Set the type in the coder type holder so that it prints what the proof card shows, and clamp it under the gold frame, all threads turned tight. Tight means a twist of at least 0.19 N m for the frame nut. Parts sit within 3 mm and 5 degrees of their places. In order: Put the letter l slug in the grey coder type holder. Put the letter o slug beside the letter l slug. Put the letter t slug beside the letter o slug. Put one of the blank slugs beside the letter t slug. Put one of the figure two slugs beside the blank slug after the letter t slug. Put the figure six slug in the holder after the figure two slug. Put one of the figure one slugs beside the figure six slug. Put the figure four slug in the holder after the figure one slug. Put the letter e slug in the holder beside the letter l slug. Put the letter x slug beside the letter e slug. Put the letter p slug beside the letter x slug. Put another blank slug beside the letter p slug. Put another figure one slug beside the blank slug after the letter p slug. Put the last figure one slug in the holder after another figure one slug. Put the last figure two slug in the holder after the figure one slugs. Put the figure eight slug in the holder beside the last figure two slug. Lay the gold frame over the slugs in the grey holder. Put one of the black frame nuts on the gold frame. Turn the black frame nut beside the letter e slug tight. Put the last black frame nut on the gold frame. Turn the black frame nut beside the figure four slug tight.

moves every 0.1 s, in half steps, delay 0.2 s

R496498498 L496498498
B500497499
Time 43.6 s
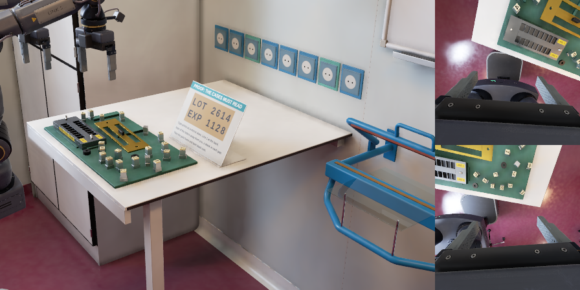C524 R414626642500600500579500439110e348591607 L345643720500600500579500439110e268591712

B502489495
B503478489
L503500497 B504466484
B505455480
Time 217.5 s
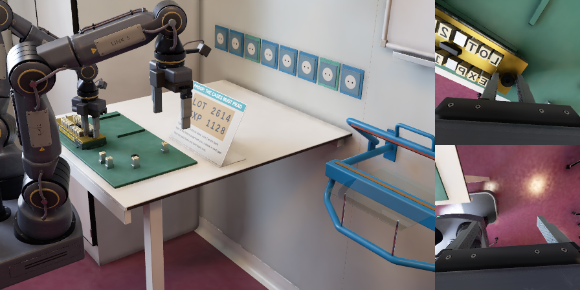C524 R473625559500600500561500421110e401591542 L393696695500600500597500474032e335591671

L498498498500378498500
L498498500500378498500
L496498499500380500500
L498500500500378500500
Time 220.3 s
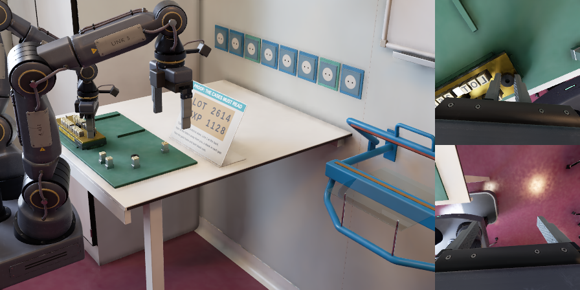C524 R473626559500600500561500421110e401591542 L393696695500600500484500401023e332592674

L496500499500620500500
L496500499500622502500e502500502
L496500499500620502500
L498500500500622500500
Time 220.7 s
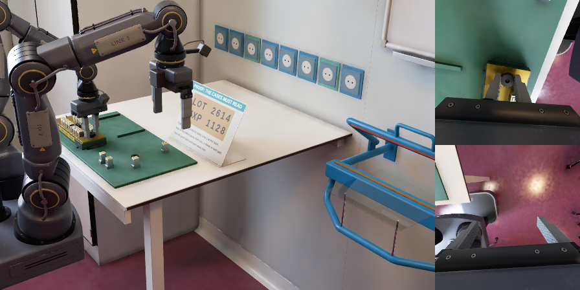C524 R473625559500600500561500421110e401591542 L393696695500600500415500448023e331592676

L498500500500620500500
L498500500500624500500
L498500500500610500500
L498500500500568500500
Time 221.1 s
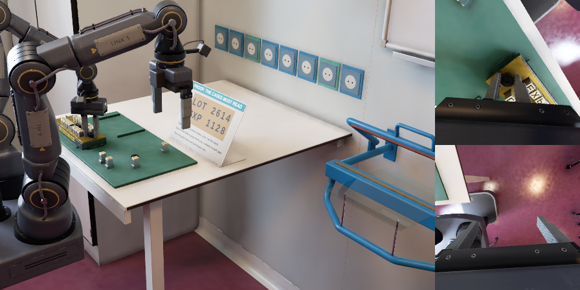C524 R473625559500600500561500421110e401591542 L393696695500600500406500533023e331593677

hold
hold
hold
hold
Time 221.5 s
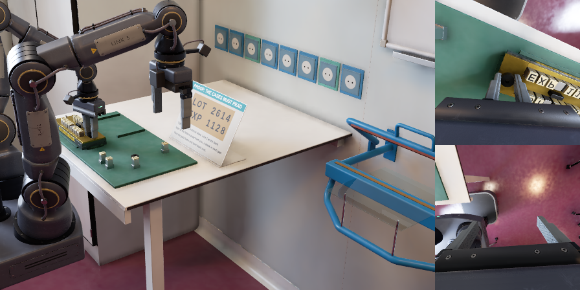C524 R473625559500600500561500421110e401591542 L393696695500600500419500559023e330593677

L498500500500500500510
L498500500500500500509
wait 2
L498498500500488500500
L498498500500446500500
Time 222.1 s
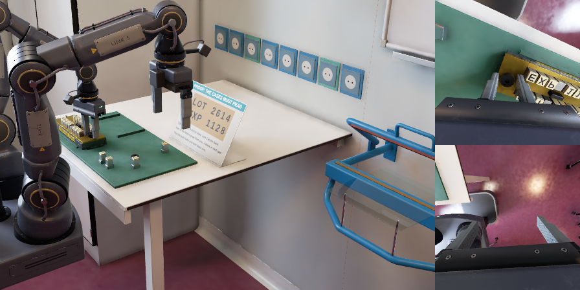C524 R473625559500600500561500421110e401591542 L393696695500600500420500559033e330593677

L498498500500404500500
L498500498500382500500
L498500498500380500500
L498500500500380500500
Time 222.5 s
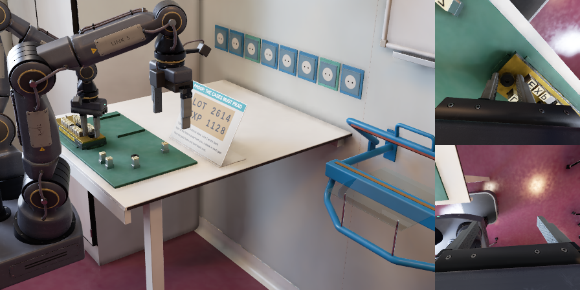C524 R473625559500600500561500421110e401591542 L393696695500600500400500506032e331593677

L498498500500380500500
L498498500500378500500
L498498500500378500500
L498500500500380500500e510496487
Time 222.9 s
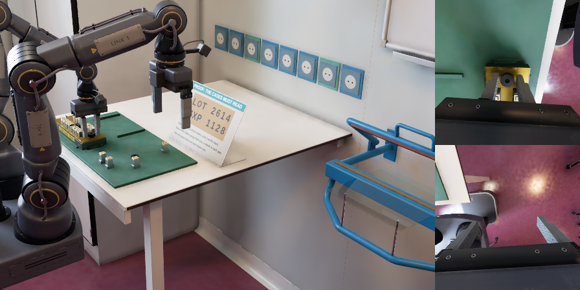C524 R473625559500600500561500421110e401591542 L393696695500600500431500427032e332592675

L498500498500380500500
L498498498500380500500
L498498500500380500500
L498500500500380500500
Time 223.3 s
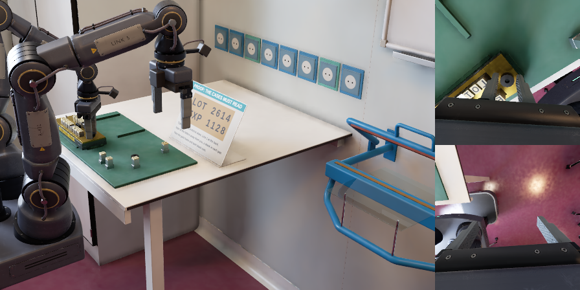C524 R473625559500600500561500421110e401591542 L393696695500600500501500400032e333591674

L498500500500380500500
L498498500500380500500
L498498500500378500500
L498500500500380500500
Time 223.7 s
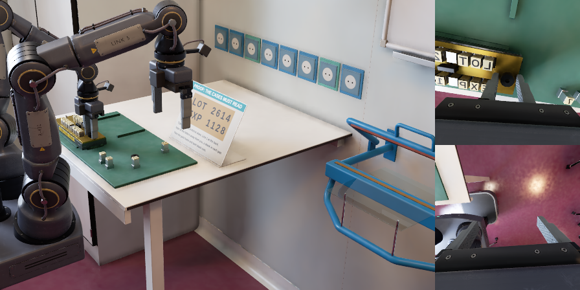C524 R473625559500600500561500421110e401591542 L393696695500600500583500445032e334591672

L498500500500376500500
L498498500500376498500
L498498500500378498500
L496500499500380500500e511496482
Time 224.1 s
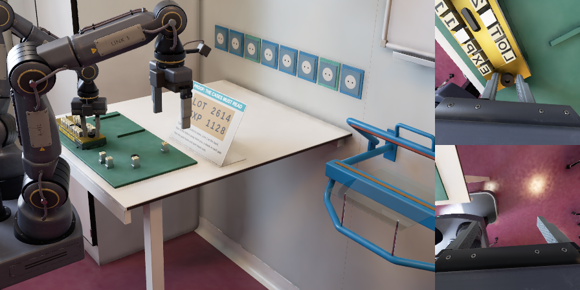C524 R473625559500600500561500421110e401591542 L393696695500600500596500528032e335590670

L498500500500378500500
L500498500500380500500
L498498500500390500483
L498500500500434500500
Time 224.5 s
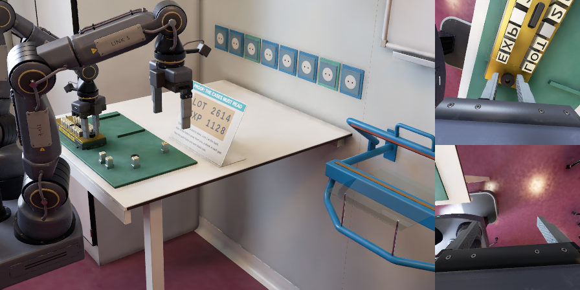C524 R473625559500600500561500421110e401591542 L393696695500600500540500592032e338590666

L498500500500476500500
hold
hold
hold
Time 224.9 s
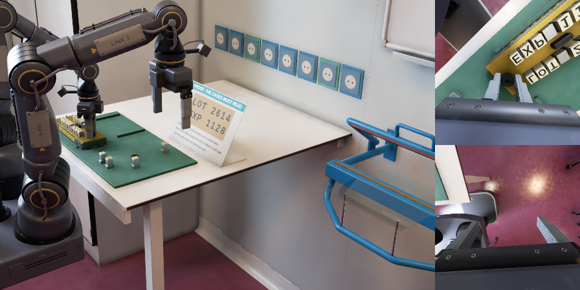C524 R473625559500600500561500421110e401591542 L393696695500600500511500599025e339589665

L498498500500512500500
L498498500500554500500
L498498500500596498500
L498498500500616498500
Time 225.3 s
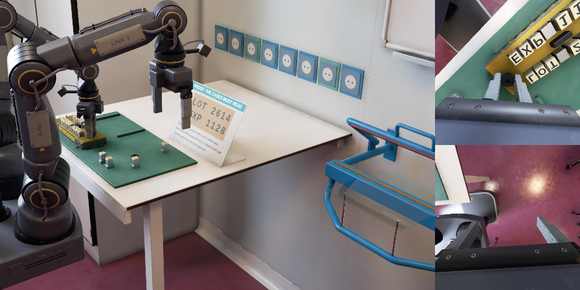C524 R473625559500600500561500421110e401591542 L393696695500600500526500597024e338590665

L498498500500622500500
L498498500500622500500
L498498500500620498500
L498498500500622498500
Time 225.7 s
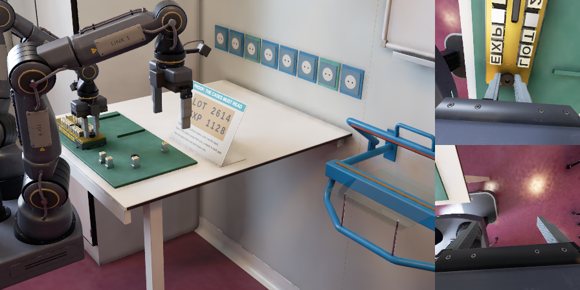C524 R473625559500600500561500421110e401591542 L393696695500600500590500544024e336590669

L498500500500620500500
L498500500500618500500
L498500500500622500500
L498500500500622500500
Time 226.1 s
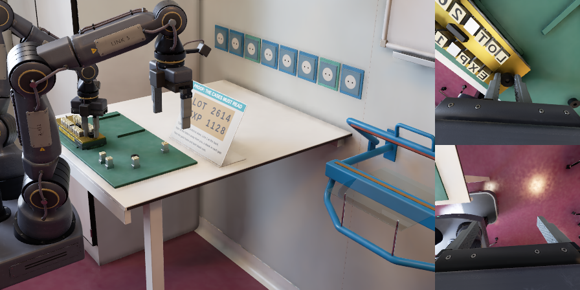C524 R473625559500600500561500421110e401591542 L393696695500600500595500469024e335591671

L498500500500620500500
L498500500500622500500
L498500500500624500500
L498500500500620500500
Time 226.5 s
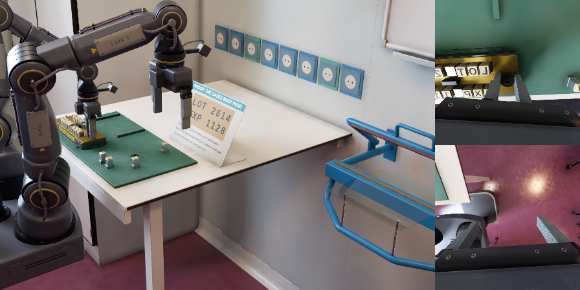C524 R473625559500600500561500421110e401591542 L393696695500600500538500407024e333591673

L498500500500622500500
L498500500500622500500
L498500500500622500500
L498500500500622500500
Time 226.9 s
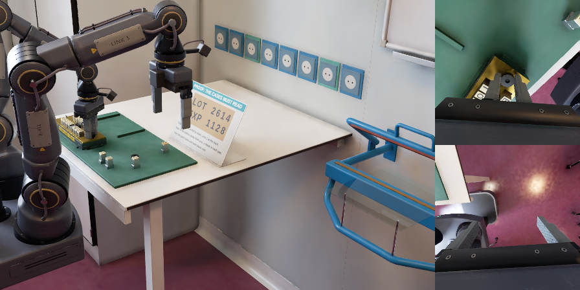C524 R473625559500600500561500421110e401591542 L393696695500600500445500417024e332592675

L498500500500622500500e500500502
L498500500500622500500
L498500500500622500500
L498500500500622500500
